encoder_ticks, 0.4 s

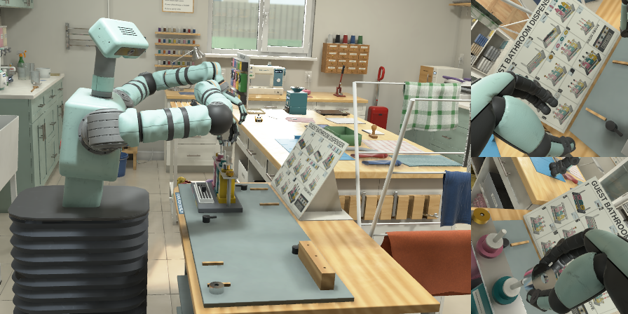R joints 102 16 -66 90 91 -98 96, 450 164 229, 0 0 -100, 87 49 -1, 28, tips 13 18 104, 20 59 105, 5 59 105. L joints 67 91 -40 110 114 -79 43, 499 318 274, 1 -1 -100, -94 34 -1, 41, tips 13 -13 104, 20 -66 106, 6 -66 105. Torso joints 248. Base. Camera 156 -1682 631, 17 96 -24, 99 -17 5
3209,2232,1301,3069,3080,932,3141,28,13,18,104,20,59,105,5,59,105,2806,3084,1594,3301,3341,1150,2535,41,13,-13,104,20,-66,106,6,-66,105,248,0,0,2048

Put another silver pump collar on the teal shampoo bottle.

3198,2221,1293,3071,3058,945,3142,13,14,34,100,19,51,103,5,51,102,2805,3084,1595,3302,3342,1151,2534,41,13,-13,104,20,-66,106,6,-66,105,248,0,0,2048
